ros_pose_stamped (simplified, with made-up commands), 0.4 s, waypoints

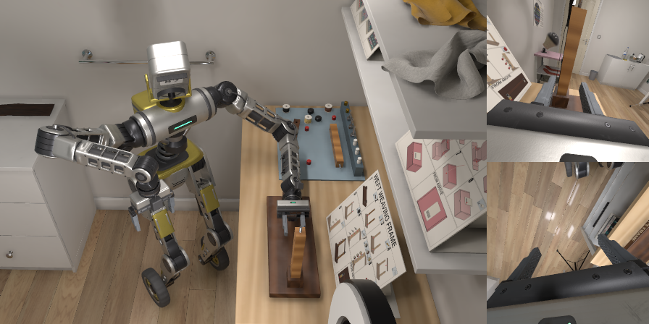R 376 -275 288, 0 0 -100, 0 100 0, 110. L 611 105 166, 78 -62 -3, -62 -78 -3, 46. Base. Camera 1322 -649 1437, -58 44 -68, 61 80 0
right_pose: {position: {x: 0.3759, y: -0.2751, z: 0.2883}, orientation: {x: 0.001, y: 1.000, z: 0.000, w: 0.000}}
right_gripper: {position: 0.1100}
left_pose: {position: {x: 0.6113, y: 0.1054, z: 0.1657}, orientation: {x: 0.673, y: -0.246, z: 0.661, w: 0.221}}
left_gripper: {position: 0.0459}
base: {forward: 0.0000, left: 0.0000, turn_left: 0.000}

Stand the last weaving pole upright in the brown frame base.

right_pose: {position: {x: 0.3758, y: -0.2751, z: 0.2884}, orientation: {x: 0.001, y: 1.000, z: 0.000, w: 0.001}}
left_pose: {position: {x: 0.4975, y: 0.1907, z: 0.1761}, orientation: {x: 0.698, y: -0.316, z: 0.617, w: 0.181}}
